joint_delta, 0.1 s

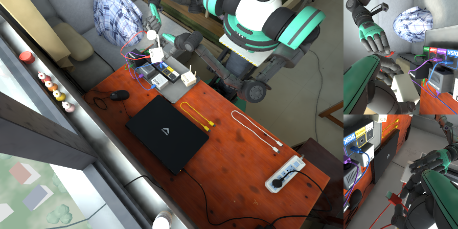R joints -17 39 54 128 104 -72 -116, 419 -380 221, 91 0 -42, -2 100 -5, 5, tips 18 32 107, 18 60 108, 7 45 63, -10 43 56, -22 42 50. L joints 72 4 -58 98 -113 64 122, 454 -217 222, 54 -39 -74, 54 84 -5, 55, tips 18 -13 125, 21 -83 125, 4 -83 125, -13 -78 121, -27 -78 109. Torso joints 207. Base. Camera 838 285 878, -26 -32 -91, -72 69 -3

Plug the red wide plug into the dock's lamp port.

R500500500499500500499495t500507496i501492496m500500500r500500499l500500500 L500499500500499499500485t503443475i499534491m500520495r501508499l500500500 B500501500
